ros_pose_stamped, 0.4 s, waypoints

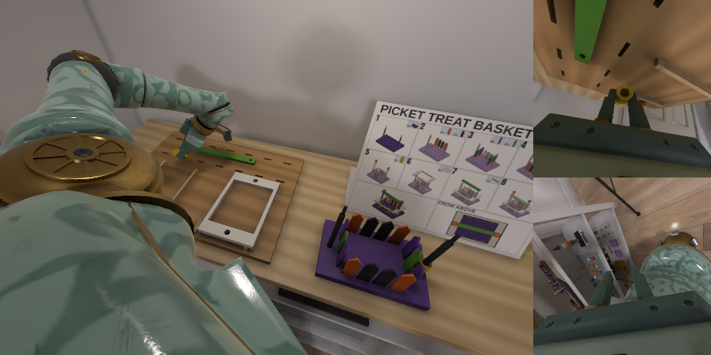R 147 -298 538, 54 37 -76, -69 -32 -65, 34. L 230 676 893, -53 39 -76, -60 -80 1, 23. Base. Head 54 47. Camera 114 65 1371, 40 55 -73, 81 -59 0
right_pose: {position: {x: 0.1469, y: -0.2984, z: 0.5383}, orientation: {x: -0.800, y: 0.489, z: -0.140, w: 0.318}}
right_gripper: {position: 0.0338}
left_pose: {position: {x: 0.2300, y: 0.6757, z: 0.8935}, orientation: {x: -0.889, y: 0.296, z: 0.333, w: 0.107}}
left_gripper: {position: 0.0226}
base: {forward: 0.0000, left: 0.0000, turn_left: 0.000}
head: {pan: 0.938, tilt: 0.816}

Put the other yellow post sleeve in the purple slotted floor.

right_pose: {position: {x: 0.1469, y: -0.2986, z: 0.5382}, orientation: {x: -0.800, y: 0.489, z: -0.140, w: 0.318}}
left_pose: {position: {x: 0.2732, y: 0.5535, z: 0.9555}, orientation: {x: -0.917, y: 0.364, z: 0.163, w: 0.024}}
left_gripper: {position: 0.0000}
base: {forward: 0.0000, left: 0.0001, turn_left: 0.000}
